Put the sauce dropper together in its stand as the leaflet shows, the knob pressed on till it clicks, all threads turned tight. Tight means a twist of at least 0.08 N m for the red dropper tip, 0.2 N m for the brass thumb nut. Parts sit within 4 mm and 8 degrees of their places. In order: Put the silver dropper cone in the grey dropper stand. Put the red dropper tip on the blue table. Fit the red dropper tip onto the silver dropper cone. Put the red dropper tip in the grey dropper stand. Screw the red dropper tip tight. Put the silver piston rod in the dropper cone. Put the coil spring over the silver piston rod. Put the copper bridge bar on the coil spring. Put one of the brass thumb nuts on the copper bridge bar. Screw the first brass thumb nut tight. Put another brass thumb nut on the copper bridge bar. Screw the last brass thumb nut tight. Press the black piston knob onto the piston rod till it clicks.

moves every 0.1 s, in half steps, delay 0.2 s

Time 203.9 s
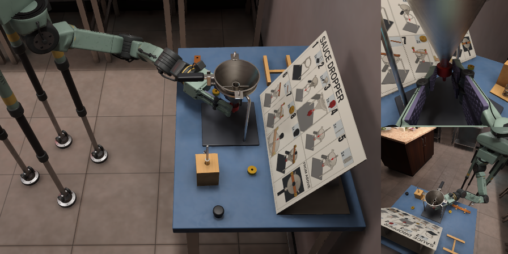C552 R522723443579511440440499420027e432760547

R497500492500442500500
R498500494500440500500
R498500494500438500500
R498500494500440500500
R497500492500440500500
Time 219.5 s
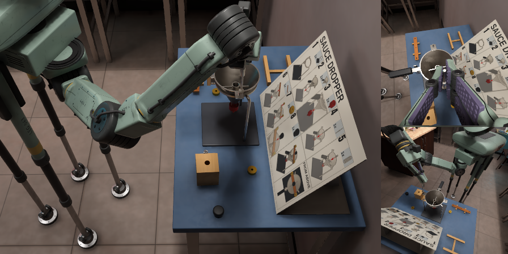C552 R525657431513575565599496484004e457678390

R498500524
hold
R502500499
hold
R500506500
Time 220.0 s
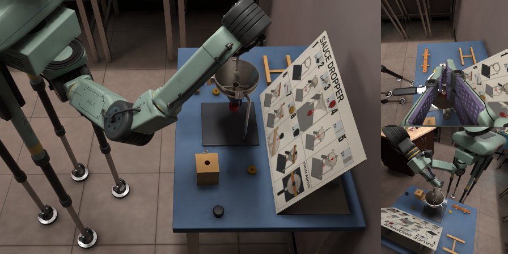C552 R525657442505570571600500493004e460680392

R502530499501500502500e486512484
R504556499503500503500e480528471
R502572499e485548469
R500582500e488560470
R499584498e482560472
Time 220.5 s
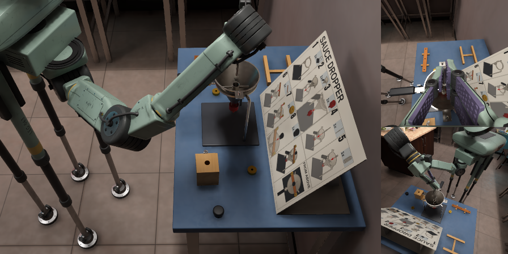C552 R525665442504570572600501493004e457686387

R500578500
R500564500
R501552502
R506562504
R508552506
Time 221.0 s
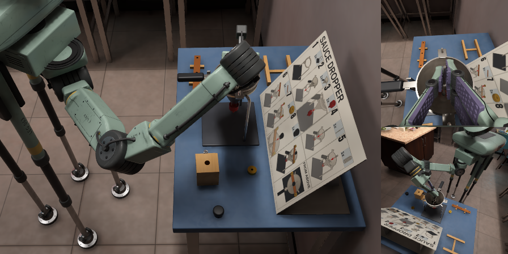C552 R524681441506568573600499493005e453698382

R506534511
R506532513
hold
hold
R504516507499500503500
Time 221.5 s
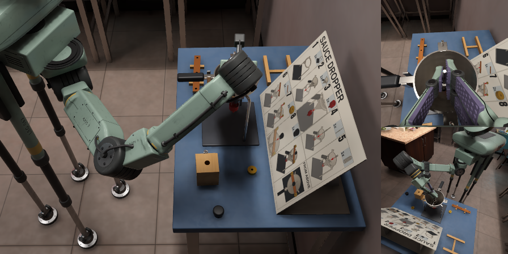C552 R524685440506569573600499493004e452700381

R500502500501500502500
R499484496500500500500
R498466494
R496448495
R498442494
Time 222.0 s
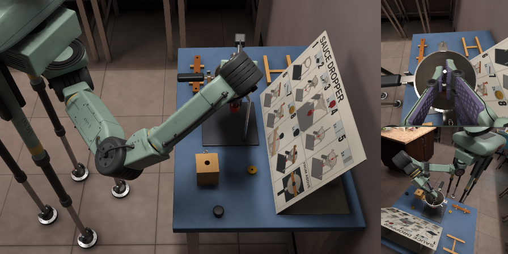C552 R524682439506568573600500493004e452698382

R499444498
R500452500e506460513
R500470500e503472508
R500490500
hold
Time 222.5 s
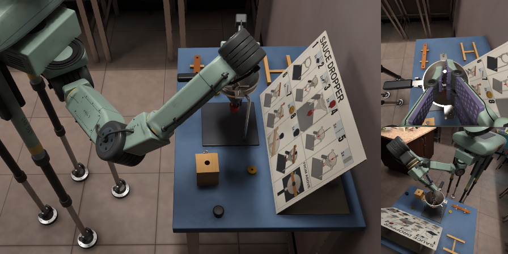C552 R524669438506569572600500493004e454688385

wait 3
R500500500
hold
hold
R503502514
R507508527
R508518525
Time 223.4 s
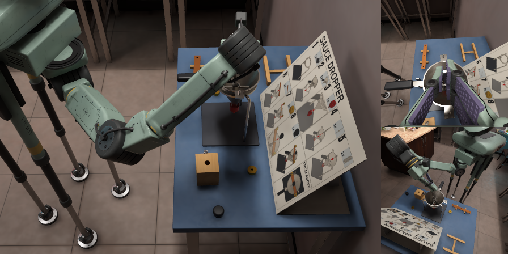C552 R524669439506568573600499492004e454688385

R505528513
R501542504
R500554500
R499562498
R499564498e484540484
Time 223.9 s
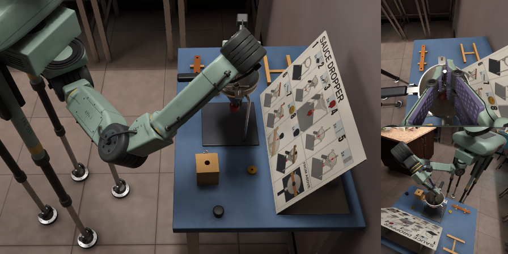C552 R525677443506569573600499492004e454695383

R500550500
R500534500
R498522501
R498518501
R500512500
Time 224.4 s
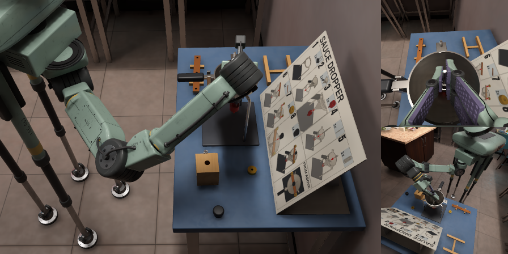C552 R525690443506568573600499492004e452703380

hold
R498502501
hold
R498502501501500504514
hold
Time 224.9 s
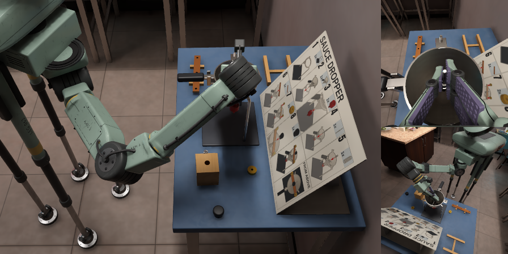C552 R525692443507569572600498492004e451704380

hold
hold
hold
hold
hold
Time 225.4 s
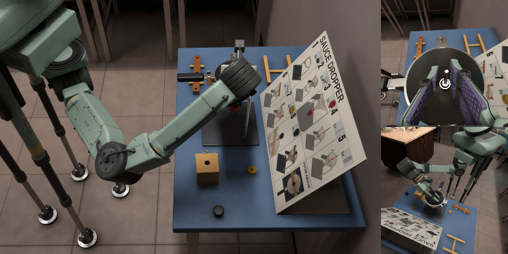C552 R525692443506568573600500492020e451704380

hold
R499476485
R498452469
R494434458497500499500
R488428453494498500503e496432508
R466436444474490505500e480396511
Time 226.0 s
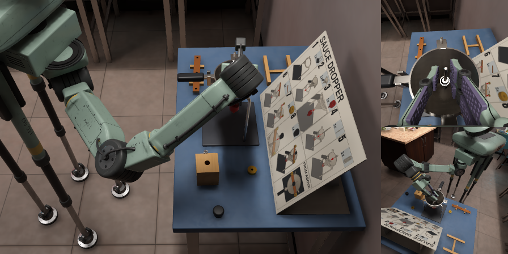C552 R525685438506568573600500492020e452698381

R440454436456482507503e462376513
R427498442454476503500e441404499
R426546451462472500500e428450482
R435584459473472501500e432502468
R443602464480474498503e439528464
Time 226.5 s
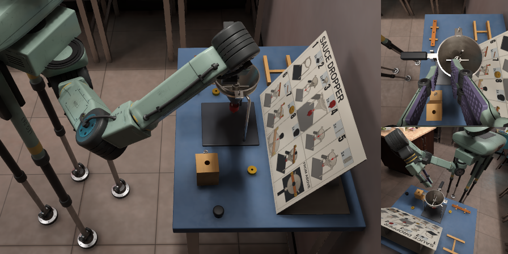C552 R511676424495586550600502506023e440675381

R459614467487478498500e438524468
R481614470490482497500e452524476
R499618473492488496500e464520483
R512624473496492495500e473528484
R515604476496494495500e487536486
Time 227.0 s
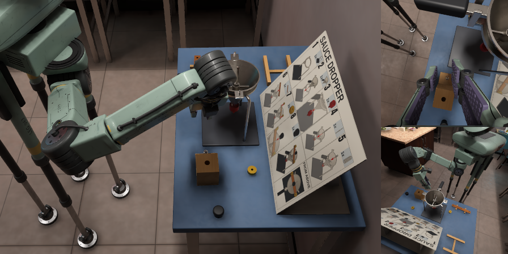C552 R501705415488593535596502526026e425682374

R512582481498496494500e496538489
R507544489
R503512497
hold
hold
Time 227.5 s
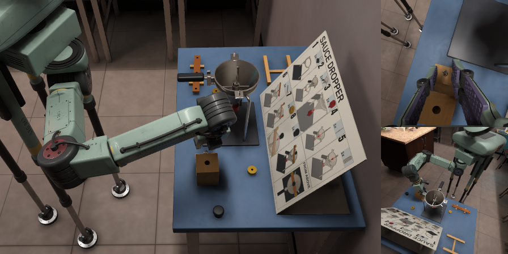C552 R503726410490594533595500530026e423689371

R501518502498500501500
R501534502
R501540502
R500536500
R500530500
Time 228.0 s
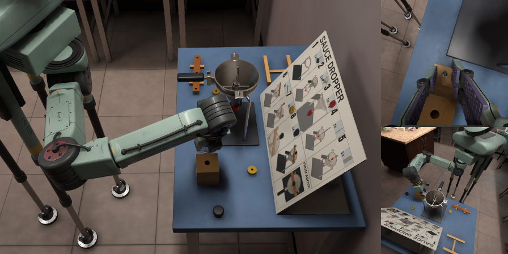C552 R504730410490594532595500530026e424691371

R500520500
R500510500
hold
hold
R500500500500500500483
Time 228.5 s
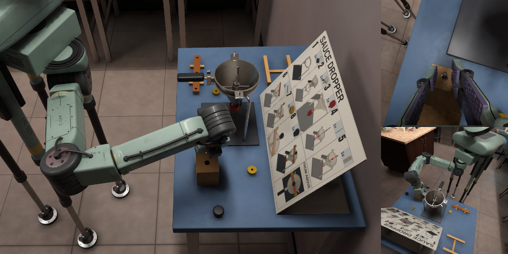C552 R504736411490594532595500530026e423694370

hold
hold
hold
hold
hold
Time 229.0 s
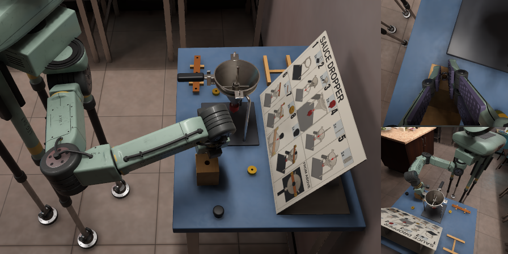C552 R504736411490594532595500530012e423694370

hold
R500498500500500500497
hold
R500500500
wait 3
R500474500
R500446500e504468507
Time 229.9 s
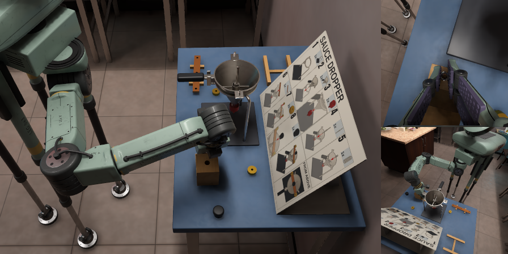C552 R504736411490594532595500530011e423694370

R506420500500504500500e508452512
R513404500497508499500e512444517
R522388497495512498500e519436523
R530380496495518498500e523430530
R534374495492522496500e528426537
